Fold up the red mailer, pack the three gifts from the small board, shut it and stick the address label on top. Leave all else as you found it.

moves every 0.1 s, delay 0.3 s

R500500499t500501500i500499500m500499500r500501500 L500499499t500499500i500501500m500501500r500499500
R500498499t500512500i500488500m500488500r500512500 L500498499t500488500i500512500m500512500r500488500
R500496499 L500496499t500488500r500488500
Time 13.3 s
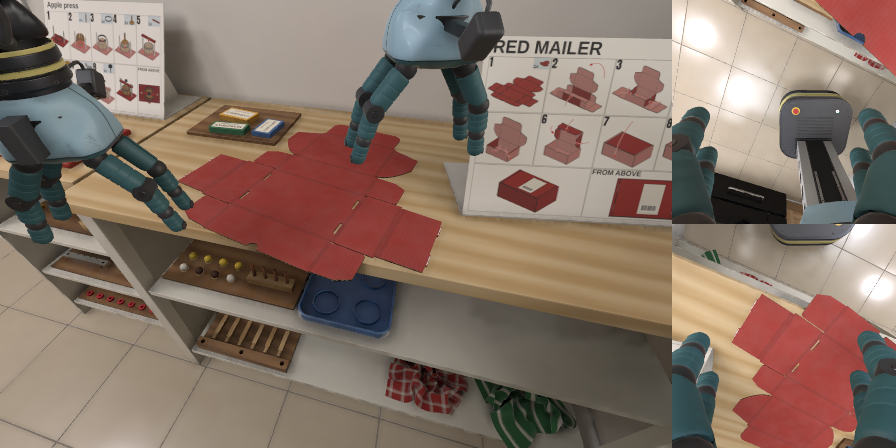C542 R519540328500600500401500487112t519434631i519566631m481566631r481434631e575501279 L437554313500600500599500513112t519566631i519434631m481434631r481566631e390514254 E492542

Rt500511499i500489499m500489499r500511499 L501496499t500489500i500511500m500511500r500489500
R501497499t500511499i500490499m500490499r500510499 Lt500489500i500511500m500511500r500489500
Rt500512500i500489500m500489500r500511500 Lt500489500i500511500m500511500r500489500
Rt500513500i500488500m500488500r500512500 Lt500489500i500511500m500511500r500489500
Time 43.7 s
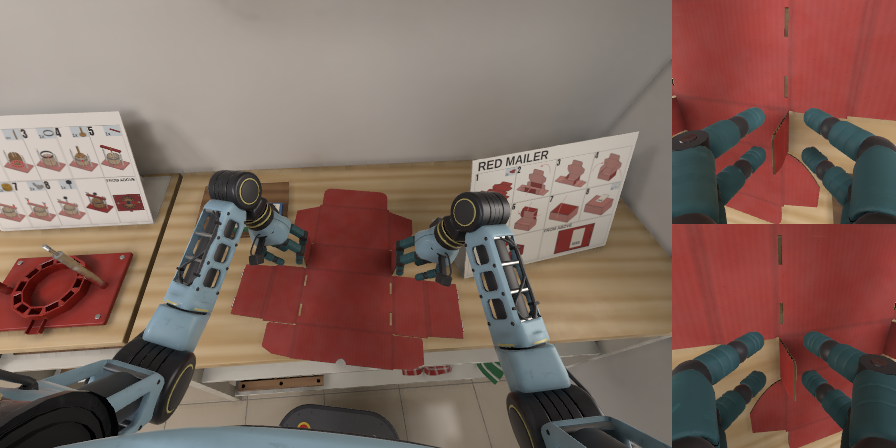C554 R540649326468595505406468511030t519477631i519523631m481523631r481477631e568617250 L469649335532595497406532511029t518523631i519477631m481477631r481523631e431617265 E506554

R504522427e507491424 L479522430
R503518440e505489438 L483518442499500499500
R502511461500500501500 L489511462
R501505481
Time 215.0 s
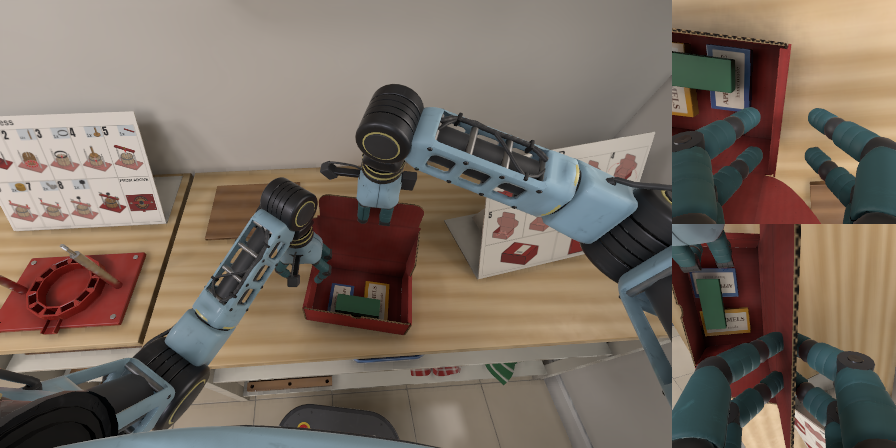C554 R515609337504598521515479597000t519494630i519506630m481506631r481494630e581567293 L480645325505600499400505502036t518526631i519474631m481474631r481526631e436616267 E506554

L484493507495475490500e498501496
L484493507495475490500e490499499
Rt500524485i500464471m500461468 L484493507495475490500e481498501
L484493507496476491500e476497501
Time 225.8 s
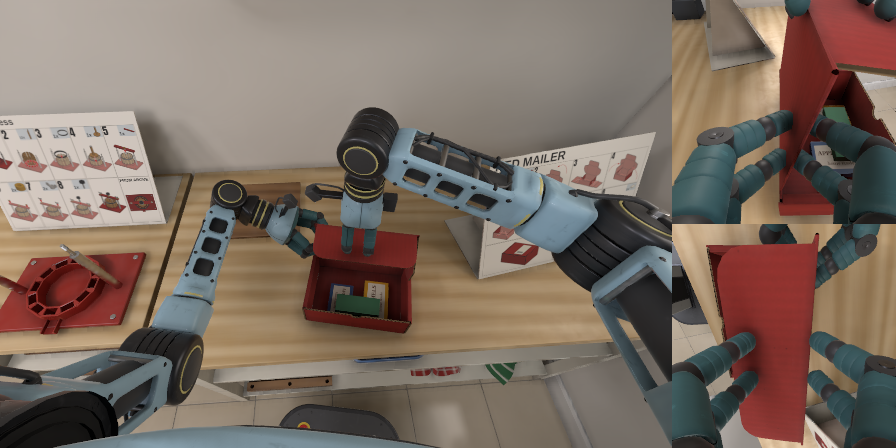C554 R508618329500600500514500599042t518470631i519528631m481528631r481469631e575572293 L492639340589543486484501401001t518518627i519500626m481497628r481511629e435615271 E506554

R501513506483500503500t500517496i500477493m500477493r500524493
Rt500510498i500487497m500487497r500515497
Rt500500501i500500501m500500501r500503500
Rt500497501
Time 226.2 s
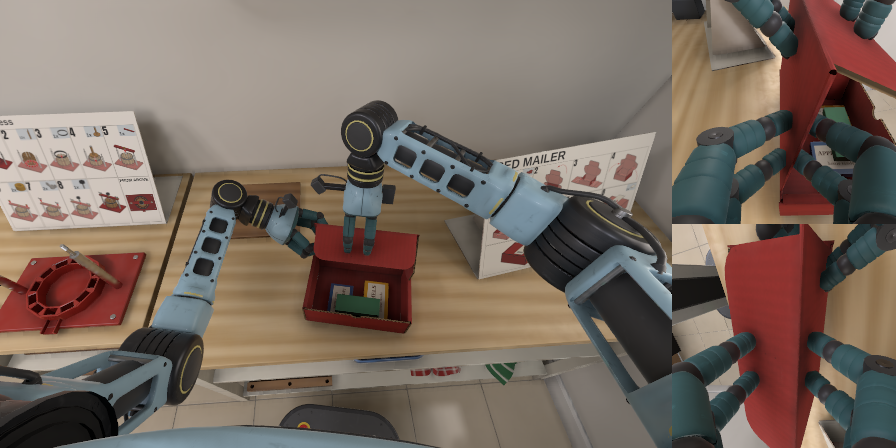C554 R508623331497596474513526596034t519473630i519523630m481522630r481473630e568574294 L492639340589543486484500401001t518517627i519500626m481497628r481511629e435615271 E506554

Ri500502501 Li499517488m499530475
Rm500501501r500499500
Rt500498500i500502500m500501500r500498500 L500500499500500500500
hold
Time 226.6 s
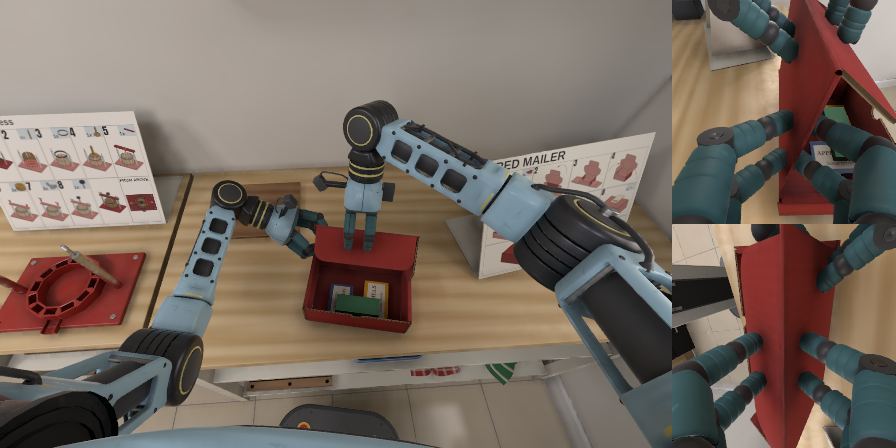C554 R508624332496595469513532594028t519476630i519520630m481520629r481477630e565574295 L492639340589543486484501401001t518518627i519501626m481497628r481511629e435615271 E506554

hold
hold
R500502498501500500500 Lt501485494i499515491m499526481r499472483
R500503498502500500500t500502500i500497500m500497500r500504500 Lt500494498i500506496m500512493r500487494
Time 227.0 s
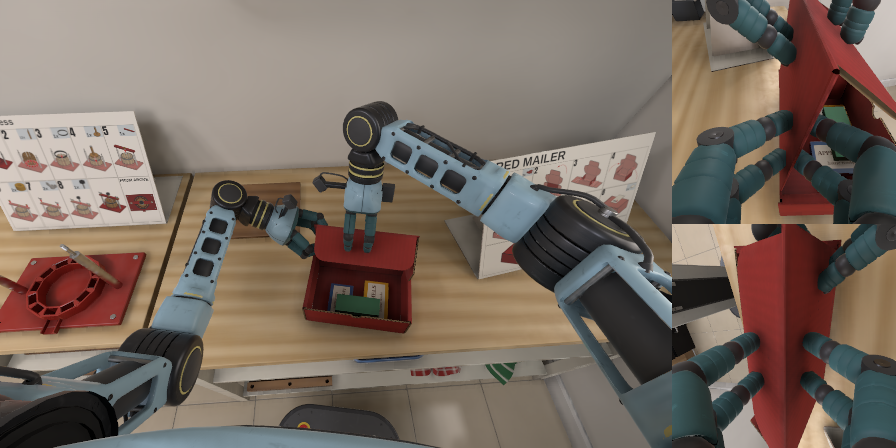C554 R508624332496595468513532594032t519474630i519522630m481522630r481475630e565574295 L492639340589542486483502401001t518518627i519500626m481497628r481511629e435615271 E506554

Lt500501500i500499500m500499500r500501500
L498499497499499500500t500503500i500497500m500498500r500503500
R501502499501500500500 L486499487499498500500t500504500i500496500m500496500r500504500
L470498478499497502500t500509502i500481503m500482502r500510501
Rm500499500r500505499 L453497479500497508500t500511502i500478503m500479501r500511501
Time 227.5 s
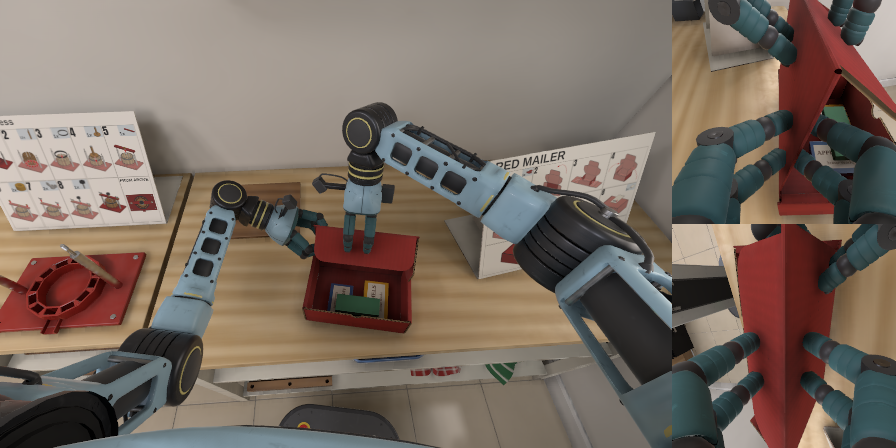C554 R508625331496595469513531594032t519474630i519522630m481521630r481475630e565574295 L492639340589543486483501401003t518519628i519499626m481495628r481512629e435615271 E506554

Rt500502499 L444496486502498513500t501510502i500478502m500481500r500508501
L446495487506498517500t501501501i500484501m500490500r500505501
L454494484511498517500t500494501i500493501m500499501
Rt500502500 L462494475516498515500i500501501m500503501
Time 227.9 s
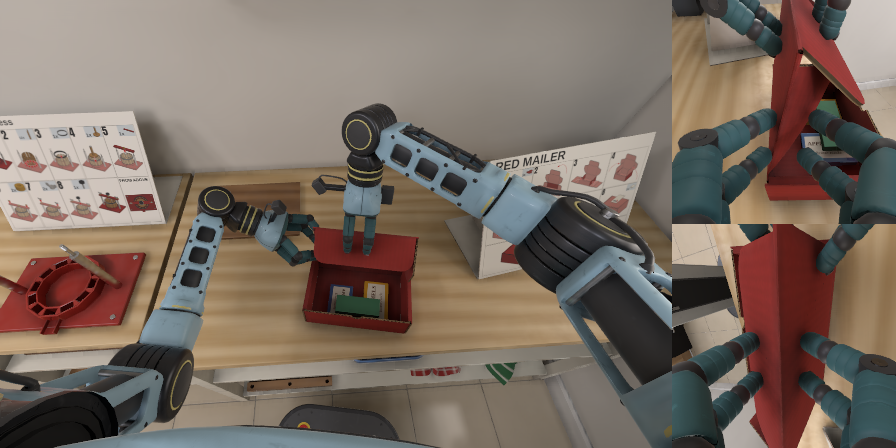C554 R508625331496595470513530594030t519474631i519520630m481520630r481475630e565575294 L485639335589544488486501401030t518528629i519483630m481479631r481521630e431617265 E506554

L469493468520498513500i500504500
L473494463522498511500i500504500
L475494462523498510500m500501500
L476494461523498510500m500501500e491495435
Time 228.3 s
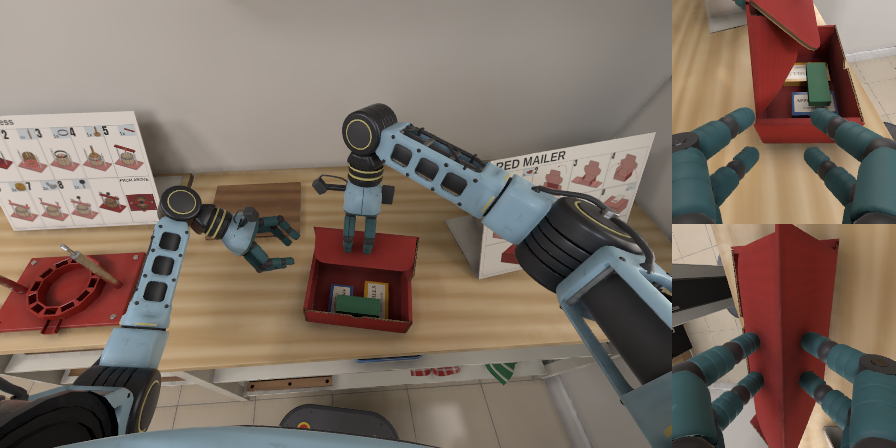C554 R508625331496595470513531594031t519474630i519521630m481521630r481475630e566575295 L469638331580560495489508401041t518527631i519470631m481472631r481525631e422617258 E506554

L477494463522498510500e496492436
L484495472516499507500
hold
hold
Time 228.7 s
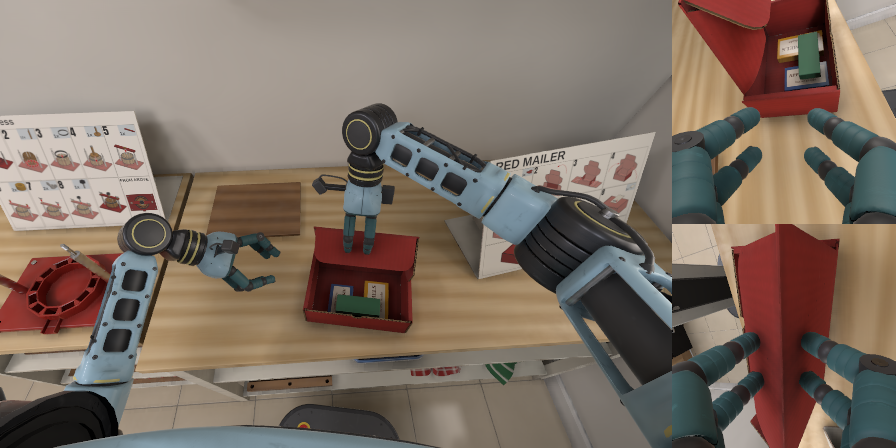C554 R508625331496595470513530594031t519474630i519521630m481521630r481475630e566575295 L460636321572568513489530405036t518526631i519474631m481473631r481526631e416617239 E506554

hold
L500500499
hold
R501502499502500500500
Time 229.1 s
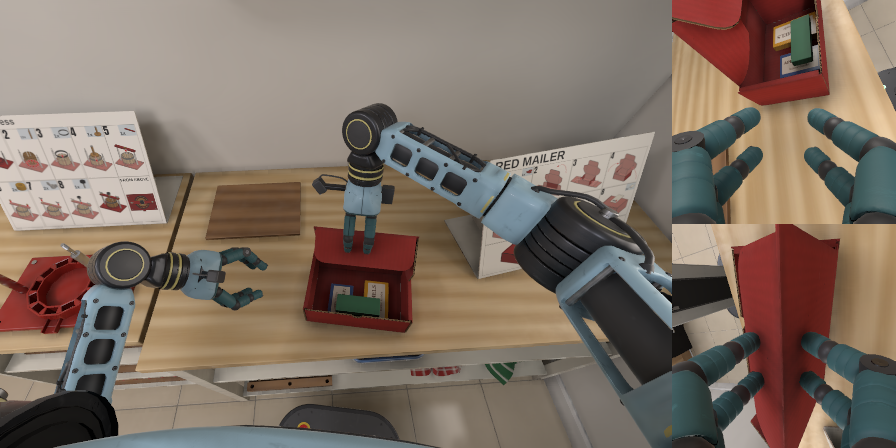C554 R508625332496595470513530594031t519474630i519521630m481521630r481475630e566575295 L456635315568569524488542410036t518526631i519474631m481474631r481526631e416615228 E506554

R500504493508500499500
R500507486515500498500
R500509480520500497500
R500511477523500497500
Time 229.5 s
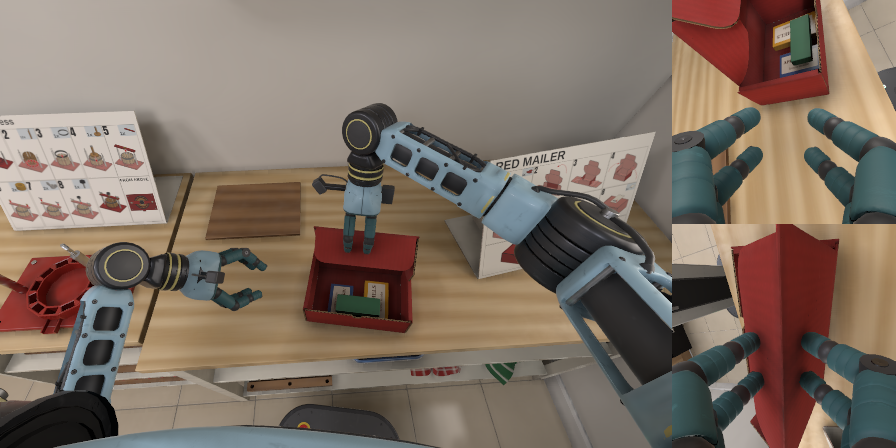C554 R508625331496595470513530595031t519474630i519521630m481521630r481475630e566575295 L456635314568569523488542410036t518526631i519474631m481474631r481526631e416615227 E506554

R499514476524500497500
R499516477525500498500
R499517477525500498500
R499518478525500498500
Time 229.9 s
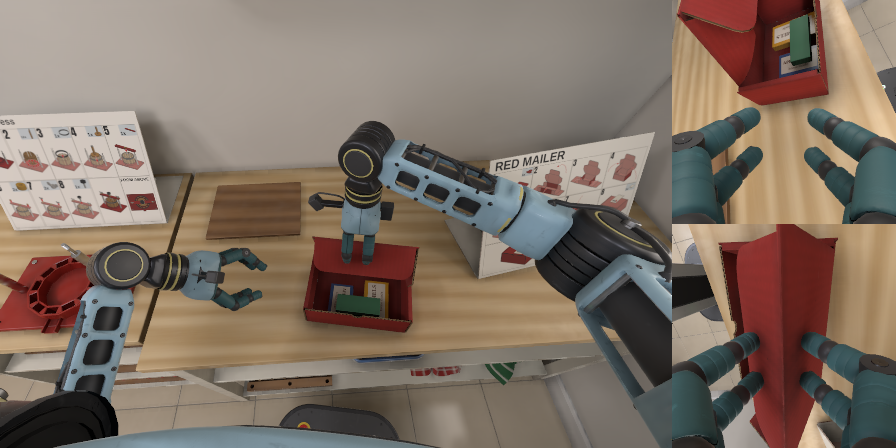C554 R508627327500600490513510599031t519474630i519521630m481521630r481475630e573577293 L456635315568569523488542410036t518526631i519474631m481474631r481526631e416615228 E506554

R499519479525500497500
R499520480525500497500e505508494
R499521481525500497500
R499521482524500497500
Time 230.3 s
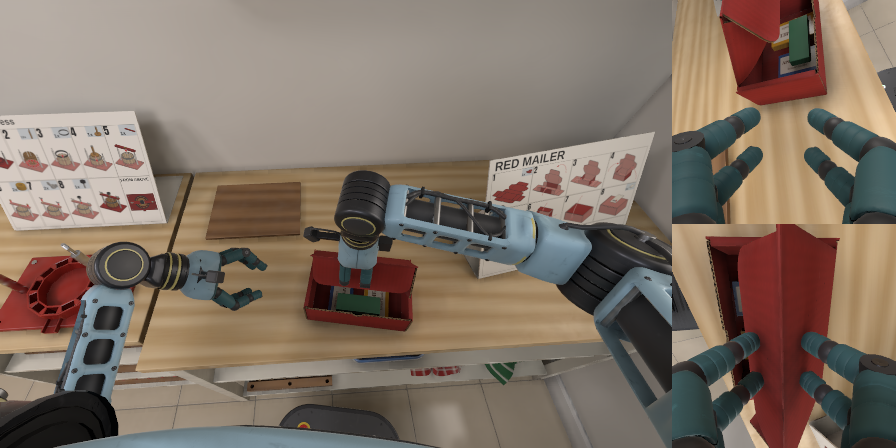C554 R507631320503599517513483598031t519474630i519521630m481521630r481475630e579580290 L456635315568569523488542410036t518526631i519474631m481474631r481526631e416615228 E506554

R499522484524500498500
R499523486524500498500
R499523487523500498500i500497499m500497499
R499521488522499497500t500501500r500503500
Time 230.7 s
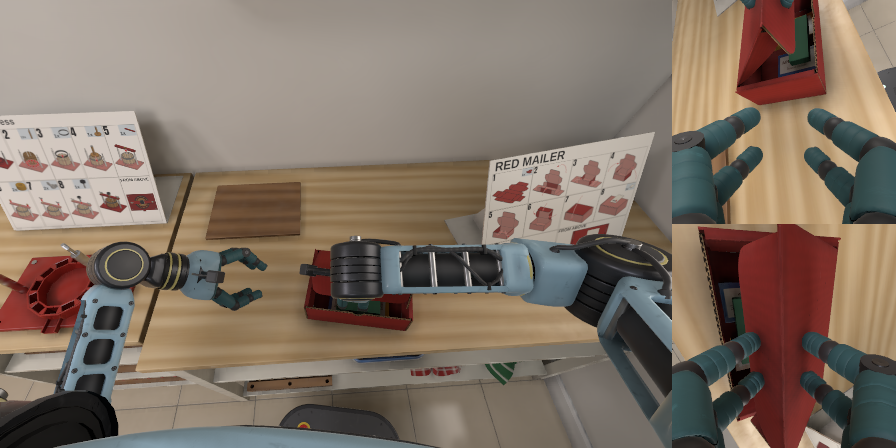C554 R507637315506591541512458590031t519474630i519522630m481521630r481475630e580582288 L456635315568569523488542410036t518526631i519474631m481474631r481526631e416615228 E506554

R499515491516499498500
hold
Rr500504499
R500502499502500500500
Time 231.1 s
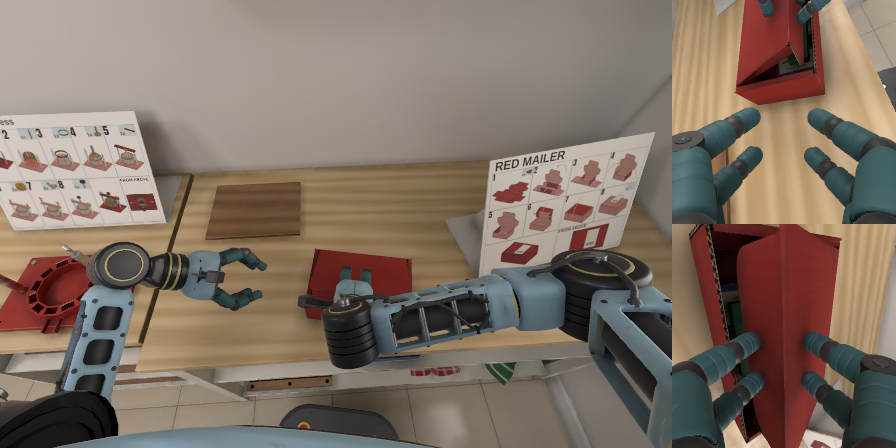C554 R506644311509578562510438577032t519474630i519522630m481522630r481475630e577587286 L456635315568569523488542410036t518526631i519474631m481474631r481526631e416615228 E506554

hold
hold
hold
R500499498493500501500i500497499m500497499r500503499e503495502
